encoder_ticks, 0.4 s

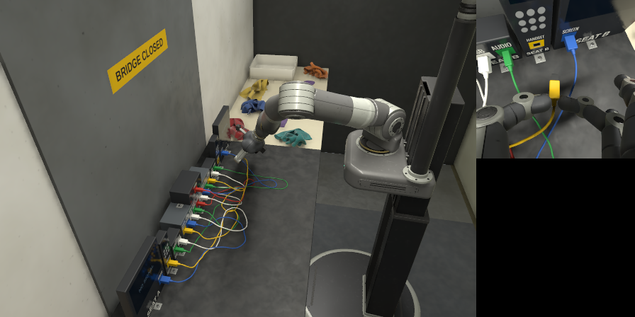R joints -44 64 -59 126 116 42 -8, 612 -114 82, 50 -21 -84, -31 -95 5, 8, tips 0 -18 159, 30 94 176, 0 13 161, -30 95 176. Torso joints 870. Camera 225 1206 1047, 24 -78 -58, -96 -27 -3
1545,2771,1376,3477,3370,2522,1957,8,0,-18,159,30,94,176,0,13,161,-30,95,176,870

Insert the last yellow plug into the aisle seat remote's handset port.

1572,2913,1374,3481,3548,2821,1607,0,0,4,144,30,94,176,0,-20,135,-30,94,176,870
